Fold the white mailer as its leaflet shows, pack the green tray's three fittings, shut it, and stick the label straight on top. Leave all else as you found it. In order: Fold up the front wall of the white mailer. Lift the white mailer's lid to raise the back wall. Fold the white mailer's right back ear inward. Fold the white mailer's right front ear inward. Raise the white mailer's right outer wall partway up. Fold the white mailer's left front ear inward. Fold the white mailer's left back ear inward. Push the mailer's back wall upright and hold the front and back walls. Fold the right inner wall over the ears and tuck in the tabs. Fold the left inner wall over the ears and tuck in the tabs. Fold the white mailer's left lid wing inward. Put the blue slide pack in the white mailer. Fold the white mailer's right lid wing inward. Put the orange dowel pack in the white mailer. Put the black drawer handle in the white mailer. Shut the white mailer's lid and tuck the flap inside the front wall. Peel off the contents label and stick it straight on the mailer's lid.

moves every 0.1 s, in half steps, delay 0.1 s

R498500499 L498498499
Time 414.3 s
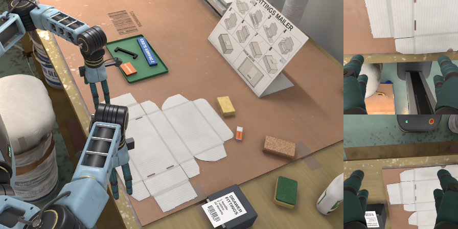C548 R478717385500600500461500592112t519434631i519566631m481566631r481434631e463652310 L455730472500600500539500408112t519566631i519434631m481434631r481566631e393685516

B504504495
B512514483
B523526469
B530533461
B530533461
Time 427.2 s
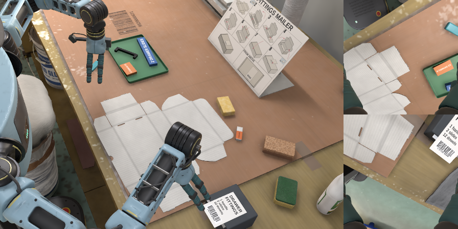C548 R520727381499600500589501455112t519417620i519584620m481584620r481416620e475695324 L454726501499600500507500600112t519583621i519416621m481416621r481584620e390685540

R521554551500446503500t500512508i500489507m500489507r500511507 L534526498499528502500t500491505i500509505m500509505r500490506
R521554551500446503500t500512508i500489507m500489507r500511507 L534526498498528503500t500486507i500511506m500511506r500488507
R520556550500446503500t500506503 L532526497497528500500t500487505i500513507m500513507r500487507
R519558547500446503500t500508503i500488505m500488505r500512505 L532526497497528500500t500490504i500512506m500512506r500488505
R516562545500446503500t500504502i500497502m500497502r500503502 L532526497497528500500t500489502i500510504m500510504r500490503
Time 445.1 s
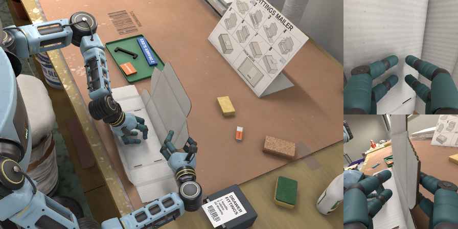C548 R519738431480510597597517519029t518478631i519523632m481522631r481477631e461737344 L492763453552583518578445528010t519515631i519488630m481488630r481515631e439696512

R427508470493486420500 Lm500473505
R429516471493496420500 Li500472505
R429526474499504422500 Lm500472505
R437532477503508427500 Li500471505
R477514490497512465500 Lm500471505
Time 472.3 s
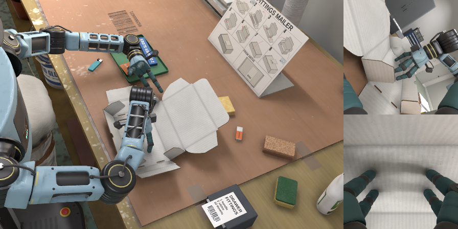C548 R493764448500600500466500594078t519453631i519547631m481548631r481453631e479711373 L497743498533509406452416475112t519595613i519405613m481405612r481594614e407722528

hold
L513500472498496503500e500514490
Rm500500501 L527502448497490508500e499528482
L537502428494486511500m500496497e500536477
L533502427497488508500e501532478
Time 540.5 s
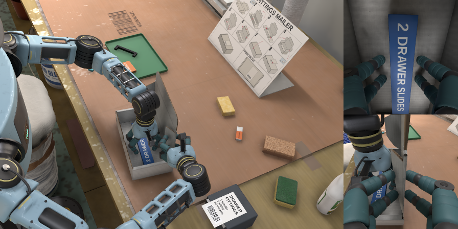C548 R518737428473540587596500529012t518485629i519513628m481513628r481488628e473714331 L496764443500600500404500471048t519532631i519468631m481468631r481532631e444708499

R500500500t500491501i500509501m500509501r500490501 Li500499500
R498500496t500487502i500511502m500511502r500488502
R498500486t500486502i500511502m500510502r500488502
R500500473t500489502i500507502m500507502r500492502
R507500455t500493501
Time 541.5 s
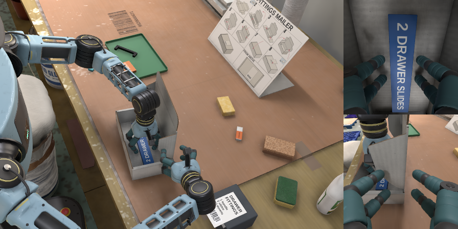C548 R522737411473540587596500529041t518469632i519526631m481526631r481474631e470711323 L496759443500600500404500471048t518532631i519468631m481468631r481532631e445705500

R513466432492504491500t500511500i500488500m500488500r500512500 L434386551t501500500
R510454450480510477500t500512500i500488500r500512500 L409428577m500499500
R506444462465518461500t500512500i500488500m500488500r500512500 L397466603
R503436472453524447500t500504499i500495499m500495499r500505499 L400486620r500500501
R498430479447528437500t500512496i500482493m500482493r500518493 L414494633500504503500
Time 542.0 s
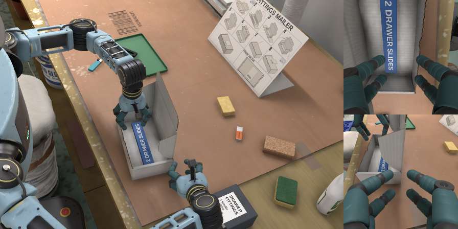C548 R526731398482551584597493525017t518483631i519516631m481516631r481484631e467706316 L484741454501600500404501471047t519532631i519468631m481468631r481532630e437700514

R496428485445530433500t500504499i500495498m500494498r500506498 L432498644500512503500e383488595
R496428489446530432500t500511496i500484493m500484493r500516493 L450498653500530503500e380478582
R498428493449530431500t500498501i500502502m500501501r500499501 L463500658500552503500
R498428493450532430500t500505498i500492497m500490496r500510496 L477498660502570501500t500512500i500488500m500489500r500511500
R498428493451532428500t500496503i500508504m500506503r500494503 L489498660502580501500t500518500i500482500m500482500r500518500
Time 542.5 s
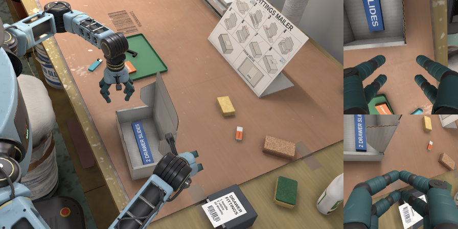C548 R527716394535577553586451515000t518490629i519505628m481507629r481493628e461692307 L470740487501600499400500490048t519532631i519468631m481468631r481533632e408697536

R498436493455530433500t500497502 L502498660503584500500
R498446496464524445500 L516498658503586500500r500510499
R500462497475516461500 L531496654503586500500
L547494651503586500500i500498500
R498492499494504491500 L552506644503586500500
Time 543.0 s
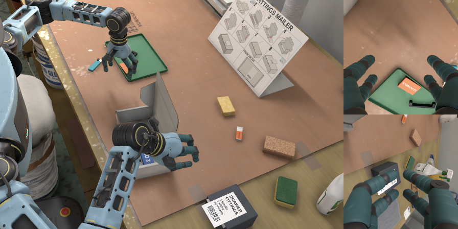C548 R527704392572566524563424518008t518488631i519512631m481512631r481488631e464690310 L472740520500600499413501549082t519550631i519451631m481451631r481550631e399695539

L549528637503584500500
R498500499 L533550615503570500500
L516564582
L501558548504520498500
L496538522504506498500
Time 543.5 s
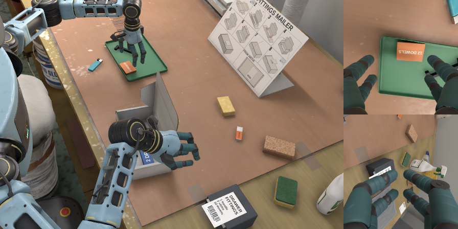C548 R528703392573564522562423519008t518488631i519512631m481512631r481488631e465690310 L480747544499600498446501584083t519550631i519450631m481450631r481550631e404697537

hold
hold
hold
hold
hold
hold
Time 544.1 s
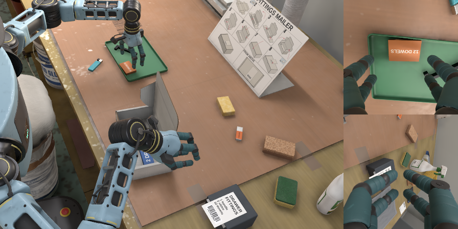C548 R528703392573564522562423519008t518488631i519512631m481512631r481488631e465690310 L480751546500600500447500585083t519550631i519450631m481450631r481550631e404698537

L500498497
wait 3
L496514505m500501500r500499500
L497532510500502500500t500497500i500506501m500506501r500493501e501502498
L496546512t500498500i500502500m500502500r500498500
L496550509500502500500t500497500i500505500m500505500r500494500
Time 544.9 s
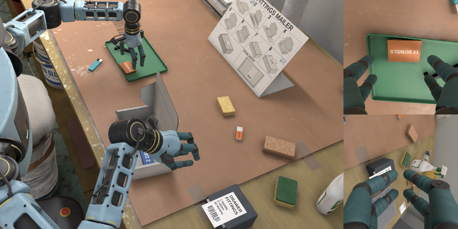C548 R527703392573564522562423519008t518488631i519512631m481512631r481488631e465690310 L480753546500600500447500585082t519549631i519451631m481451631r481549631e404698537

L496544505500502500500t500501500i500499500m500499500r500501500
L497536500t499500500i500499500
L498526499m500498500
L498518499
hold
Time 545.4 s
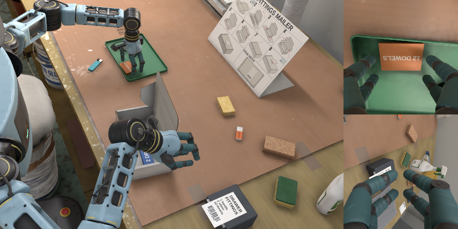C548 R528703392573564522562423519008t518488631i519512631m481512631r481488631e465690310 L480762548500600500449500586079t518548631i519453632m481453632r481547631e404700537

hold
L498500499
Lt501495500i500504500m500505500r500495500
Lt501489500i500510500m500511500r500489500
Lt500489500i500510500m500511500
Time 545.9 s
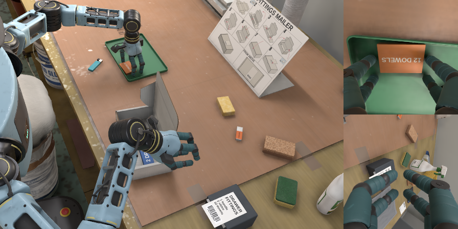C548 R528703392573564522562423519008t518488631i519512631m481512631r481488631e465690310 L480764548500600500449500586075t518545631i519454632m481454631r481545631e404701537

Lt500498500i500503500m500504500r500496500
Lt500497499i500508499m500506499r500494499
Lt500496499i500511499m500506499r500494499
Lt500492499i500512499m500509499r500490499
Lt500490499i500512499m500508499r500491499
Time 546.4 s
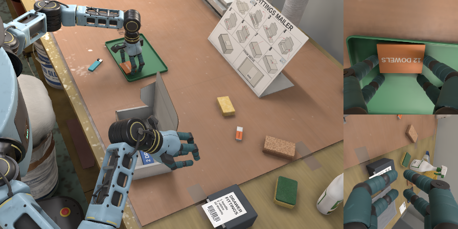C548 R528703392573564522562423519008t518488631i519512631m481512631r481488631e465690310 L480764548500600500449500586064t519540631i519460631m481467631r481533631e404701537

Li500513499
hold
Lt500492500i500512499m500501500r500499500
Lt500493500i500510499m500498500r500503500
Lt500495501i500508500m500496501r500505501
Lt500495500i500507500m500495501r500505501
hold
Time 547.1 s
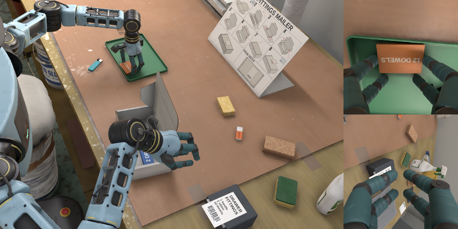C548 R528703392573564522562423519008t518488631i519512631m481512631r481488631e465690310 L480763548500600500449500586064t519540631i519459631m481470630r481530630e404701537

L498494499t500492499i500513499m500503499r500497499
L501486498t500491499i500514499m500505499r500495499
L501458498
L501418498500498500500t500492500
L495390484500484500500t500494500i500511499m500499500r500501500
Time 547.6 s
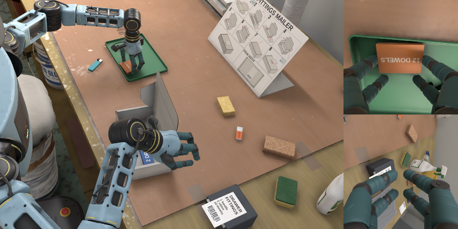C548 R528703392573564522562423519008t518488631i519512631m481512631r481488631e465690310 L480760548500600500448500586064t519539631i519459631m481472630r481528630e404699537

L484386458500460500500t500495500i500509500m500496501r500504501
L470406427500440500500t500496500i500508500m500495501r500506501
L459438399500430500500
L453468379500426500500t500494500i500511499m500499500r500501500
L452488368498424499500t500492499i500514498m500504499r500496499e472494507
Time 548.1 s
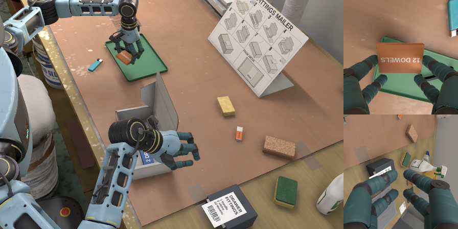C548 R528703392573564522562423519008t518488631i519512631m481512631r481488631e465690310 L477741538501600500427500568065t519539631i519459631m481468631r481532631e400695539

L457498365498424499500i500514499r500495499e488494503
L462500361497424500500t500491499e506500499
L470502360497424500500
L482502358497424500500t500493500i500511500m500499501r500501501
L492502358496424499500t500495500i500509500m500497501r500503501
